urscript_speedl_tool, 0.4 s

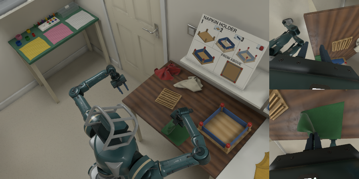R 71 1504 858, -19 96 21, 65 28 -71, 4. L -288 1467 1150, 33 91 -26, 89 -20 41, 40. Base. Camera 2369, -11 78 61, 99 14 0

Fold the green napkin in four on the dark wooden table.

speedl(in_tool([-0.004, 0.093, 0.036, 0.25, 0.00, 0.00]), a=5) # right
rq_move(241) # right
speedl(in_tool([0.000, 0.000, 0.000, 0.00, 0.00, 0.00]), a=5) # left
rq_move(163) # left
set_base([0.000, 0.000, 0.000])
